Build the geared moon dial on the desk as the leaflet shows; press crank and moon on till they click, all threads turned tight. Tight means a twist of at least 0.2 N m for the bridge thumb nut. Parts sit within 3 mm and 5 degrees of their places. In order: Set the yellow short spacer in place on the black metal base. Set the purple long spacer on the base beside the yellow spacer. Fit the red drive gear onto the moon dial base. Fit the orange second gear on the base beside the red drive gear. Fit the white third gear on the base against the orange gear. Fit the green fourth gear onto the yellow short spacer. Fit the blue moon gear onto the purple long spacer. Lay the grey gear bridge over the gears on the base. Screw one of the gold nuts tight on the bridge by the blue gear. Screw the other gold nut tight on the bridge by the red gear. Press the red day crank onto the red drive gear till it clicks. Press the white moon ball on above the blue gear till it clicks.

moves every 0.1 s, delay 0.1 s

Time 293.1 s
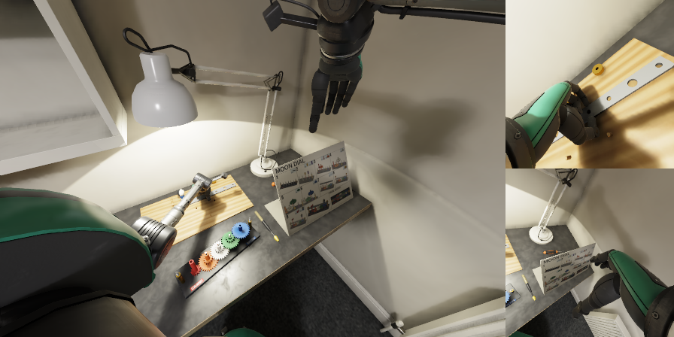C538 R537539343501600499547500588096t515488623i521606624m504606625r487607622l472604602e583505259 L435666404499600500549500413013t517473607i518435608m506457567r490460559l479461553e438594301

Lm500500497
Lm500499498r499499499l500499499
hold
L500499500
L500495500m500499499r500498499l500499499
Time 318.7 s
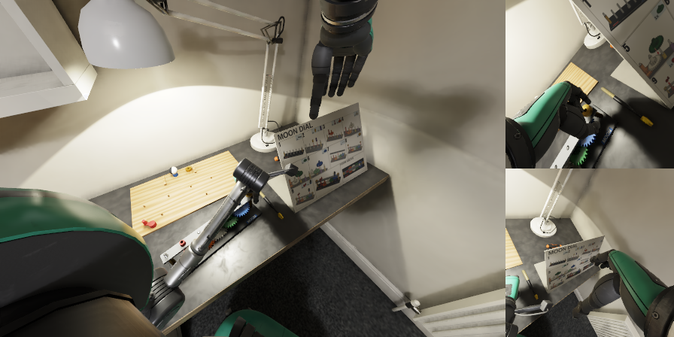C543 R532536334501600499547501588096t515488623i521606624m504606625r487607622l472604602e583503256 L494614343500600500520500402024t515479624i515425625m506457574r490460566l479461560e443607268

L462500500
L472500479i500499500e473500479
L494499471
L523499481
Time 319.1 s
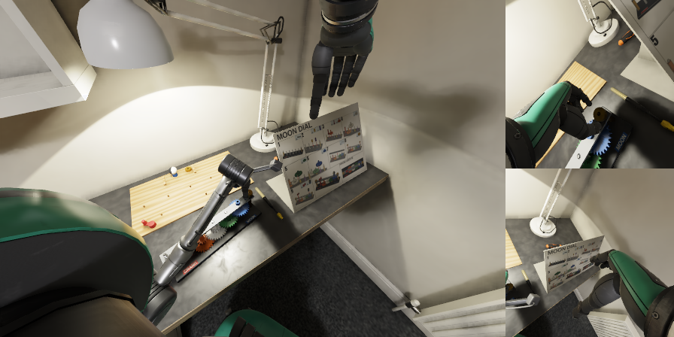C543 R532536334500600499547501588096t515488623i521606624m504606625r487607622l472604602e583503256 L484614344500600500520500402023t515481625i515428625m506457574r490460566l479461560e436607266

L538500500
L530500520i501504500
L508500528i502511500
L478499519i500503500
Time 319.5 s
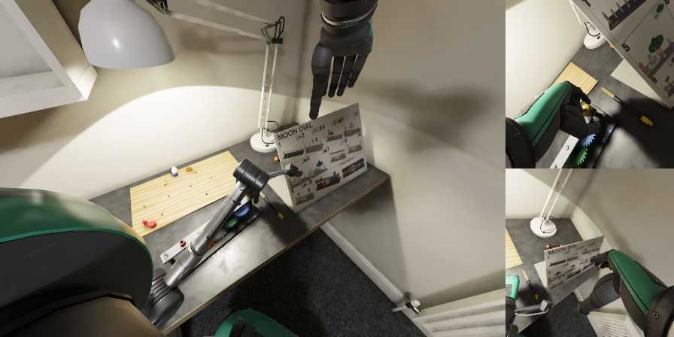C543 R532536334501600499547501588096t515488623i521606624m504606625r487607622l472604602e583503256 L494614341500600500520500402025t515479624i514422626m506457574r490460566l479461560e443607269

L462500500
L472500480
L494499471
L523499480
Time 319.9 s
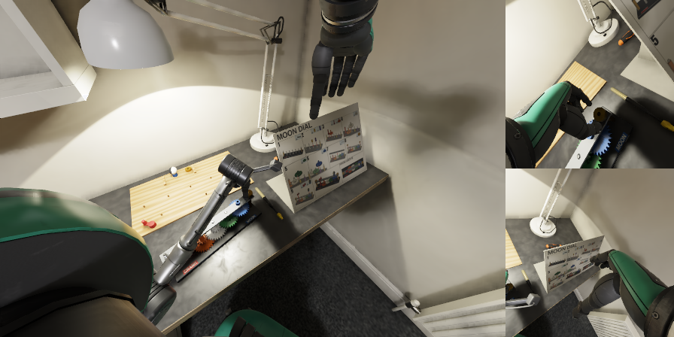C543 R532536334500600499547501588096t515488623i521606624m504606625r487607622l472604602e583503256 L484614344500600500520500402023t515481625i515428625m506457574r490460566l479461560e437607266

L538500500
L530500520
L508500528i502511499
L478500519i501503500e487497507
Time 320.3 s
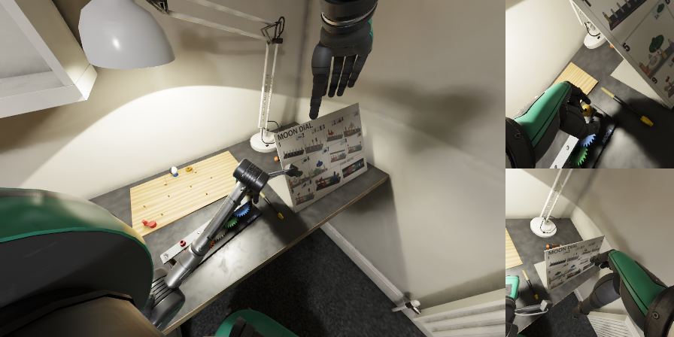C543 R532536334501600499547501588096t515488623i521606624m504606625r487607622l472604602e583503256 L494614343500600500520500402024t515479624i514425626m507457574r490460566l479461560e443607268

L462500500
L472499480
L494499471
L523500481
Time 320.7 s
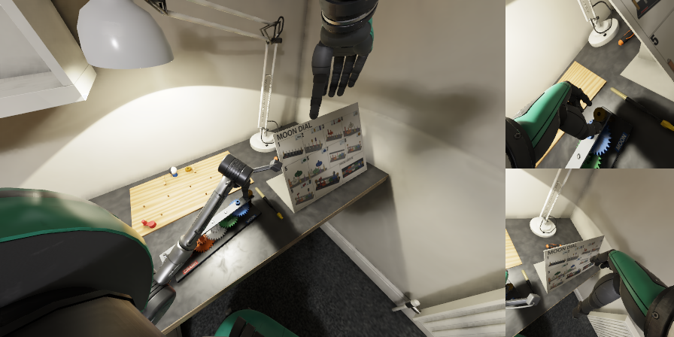C543 R532536334500600499547501588096t515488623i521606624m504606625r487607622l472604602e583503256 L484614344500600500520500402023t515481625i515428626m507457574r490460566l479461560e436607266

L538500499
L530500519
L508500528i502511499
L478499519i500503499
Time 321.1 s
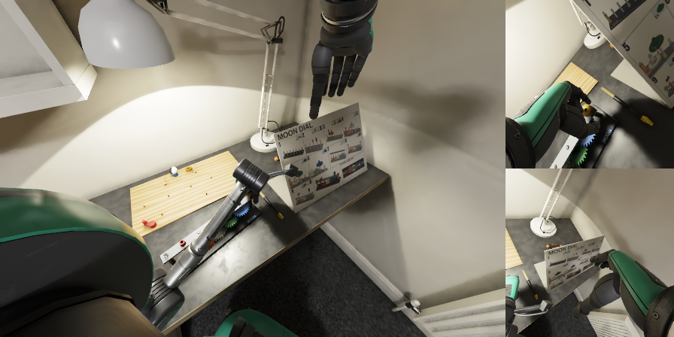C543 R532536334501600499547501588096t515488623i521606624m504606625r487607622l472604602e583503256 L494614342500600500520500402024t515479624i515425626m507457574r490460566l479461560e443607268

L462499500
L472500480i500499500
L494500471
L524500481
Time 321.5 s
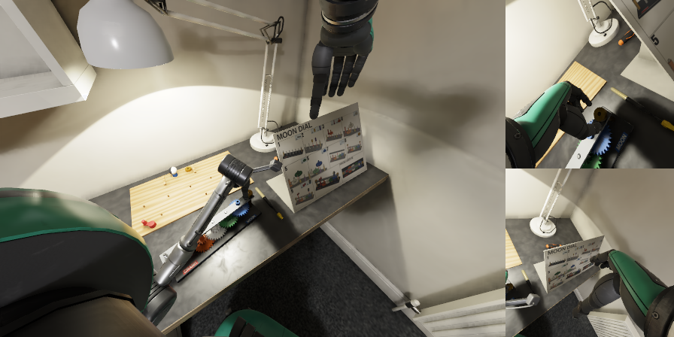C543 R532536334500600499547501588096t515488623i521606624m504606625r487607622l472604602e583503256 L485614346500600500520500402024t516482625i515428625m507457574r490460566l479461560e437607266

L538500500e523500516
L530500520
L508500528i502511500
L478499519i500503500
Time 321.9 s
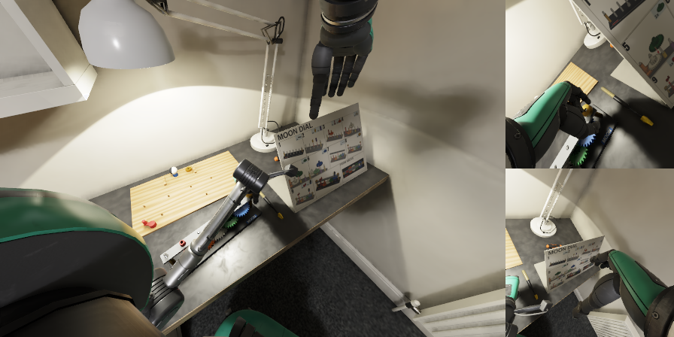C543 R532536334501600499547501588096t515488623i521606624m504606625r487607622l472604602e583503256 L494614343500600500520500402024t515479624i515425625m506457574r490460566l479461560e442607268

L462499500
L472500480
L494500471
L523500480
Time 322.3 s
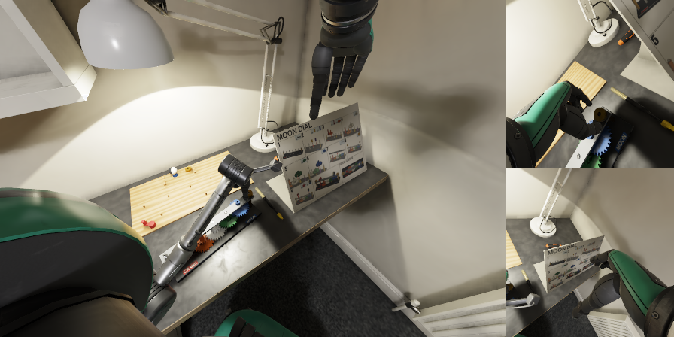C543 R532536334500600499547501588096t515488623i521606624m504606625r487607622l472604602e583503256 L484614345500600500520500402023t515481625i515428625m506457574r490460566l479461560e437607266

L538499500
L530499520
L508500528i502511499
L479500519i501503500
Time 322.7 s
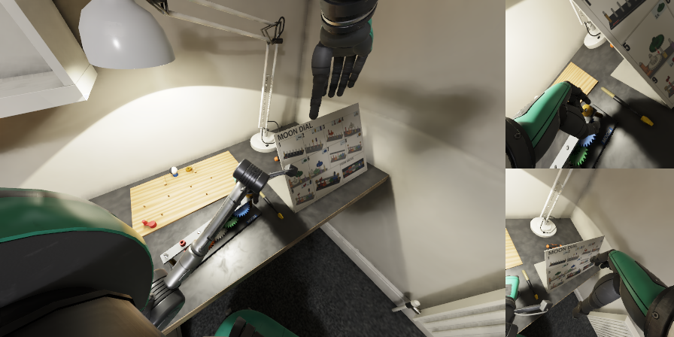C543 R532536334501600499547501588096t515488623i521606624m504606625r487607622l472604602e583503256 L494614343500600500520500402024t515479624i514425626m507457574r490460566l479461560e443607268

L462500500
L472499480e474501479
L494499471
L523500481
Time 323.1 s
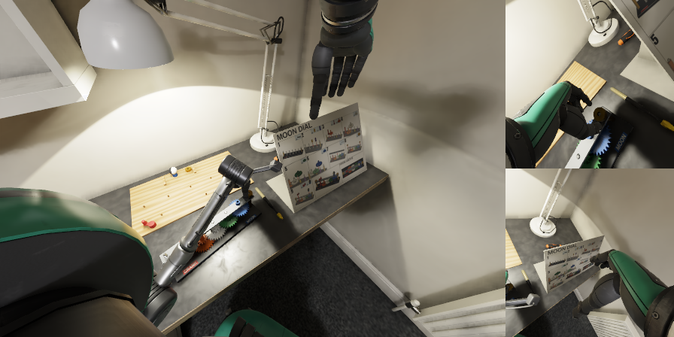C543 R532536334500600499547501588096t515488623i521606624m504606625r487607622l472604602e583503256 L484614344500600500520500402023t515481625i515428626m507457574r490460566l479461560e437607266

L538500500
L530500519
L508500528i502510499
L478499519
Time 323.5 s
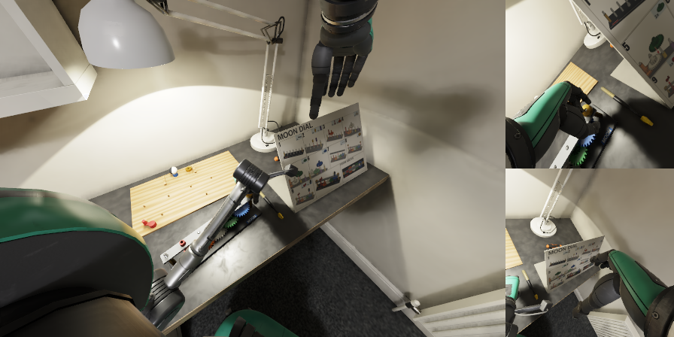C543 R532536334501600499547501588096t515488623i521606624m504606625r487607622l472604602e583503256 L494614343500600500520500402023t515479624i515425626m506457574r490460566l479461560e443607268

L462499500i499500500
L472500480i500499500
L494500471
L523500480
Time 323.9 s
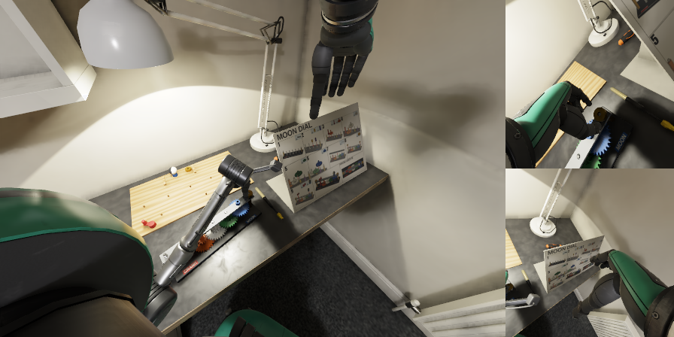C543 R532536334500600499547501588096t515488623i521606624m504606625r487607622l472604602e583503256 L484614344500600500520500402023t515481625i515427625m507457574r490460566l479461560e437607265

L538500500
L530499520e522498526
L510500528i502511500
L489500514i500504500
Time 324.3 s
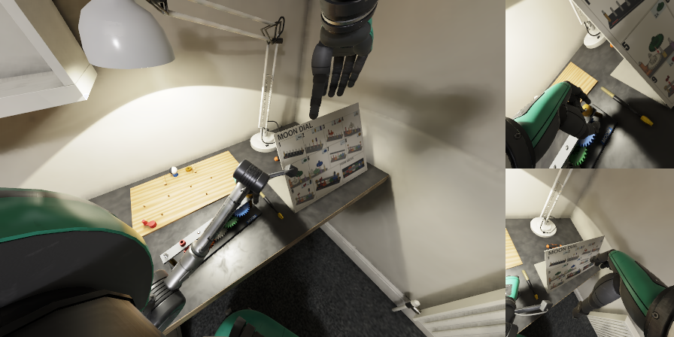C543 R532536334501600499547501588096t515488623i521606624m504606625r487607622l472604602e583503256 L494614343500600500520500402024t515479624i515425625m506457574r490460566l479461560e443607268

L481501494i500501500
L486500488
L494499494i500499500
hold
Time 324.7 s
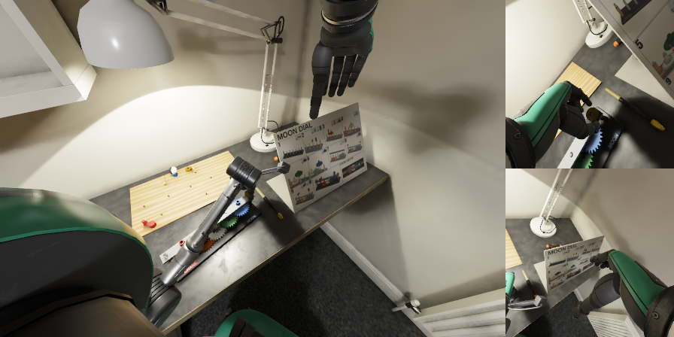C543 R532536334501600499547501588096t515488623i521606624m504606625r487607622l472604602e583503256 L489615344500600500520500402022t515479624i515428625m506457574r490460566l479461560e440607267

hold
hold
hold
hold
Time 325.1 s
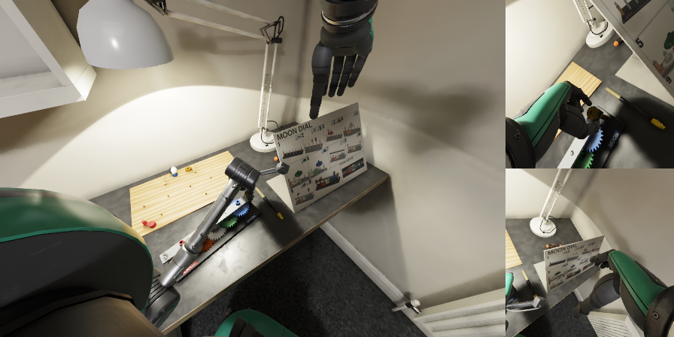C543 R532536334500600499547501588096t515488623i521606624m504606625r487607622l472604602e583503256 L489615344500600500520500402022t515479624i515427625m506457574r490460566l479461560e439607267

hold
L489500505
L479500507500500501500
L485500492
